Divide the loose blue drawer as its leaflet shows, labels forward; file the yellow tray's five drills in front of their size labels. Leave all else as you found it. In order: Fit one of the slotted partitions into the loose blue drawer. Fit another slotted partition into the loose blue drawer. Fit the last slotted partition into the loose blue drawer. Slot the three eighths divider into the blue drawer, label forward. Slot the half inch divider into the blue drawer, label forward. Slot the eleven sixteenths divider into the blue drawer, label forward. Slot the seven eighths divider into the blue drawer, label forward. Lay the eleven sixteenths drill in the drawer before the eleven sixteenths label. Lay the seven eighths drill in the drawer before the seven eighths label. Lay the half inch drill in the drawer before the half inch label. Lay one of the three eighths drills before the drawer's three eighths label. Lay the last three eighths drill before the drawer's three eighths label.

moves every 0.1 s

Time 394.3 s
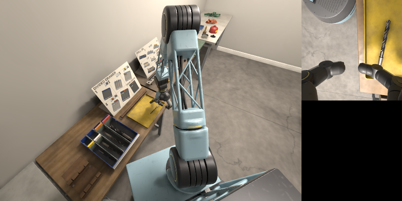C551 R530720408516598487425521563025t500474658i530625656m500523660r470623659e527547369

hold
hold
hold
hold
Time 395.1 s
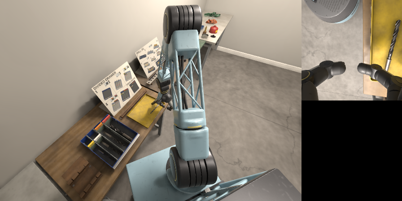C551 R534721405516598487424520562023t500476657i530625657m500522660r470625657e530547370

R524514482501499500500t500502500i500500499m500498500r500499500
R514516489500499500500t500502499i500499500m500496499r500499500
R505516496t500506498i500495504m500491497r500495504
R500510500t500498501i500502499m500502501r500502499
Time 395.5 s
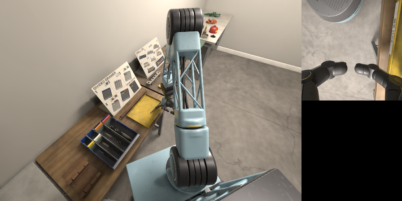C551 R542728399515598488423520561011t500480656i530622659m500514658r470622659e531551373

R499504500500500500500t500499502m500505503r500499501
R498502501r500502499
R495501504t500499501i500501499
R494501505
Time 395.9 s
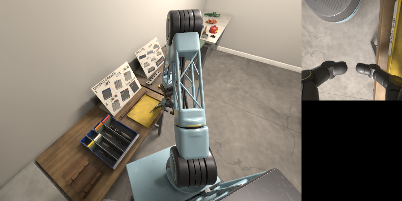C551 R541729400515598489423519561016t500479658i530625657m500519660r470625657e531551373

R494500505
R495500504
R495500503
R496500503
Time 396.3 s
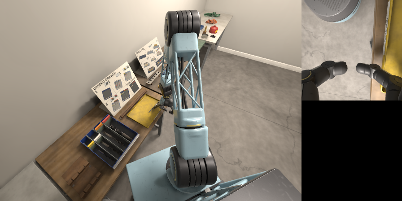C551 R539729402515598488423519561017t500479658i530625657m500519660r470625656e530552374

R498499502
R500494500
R500488500500500500500
R492485504501500502500
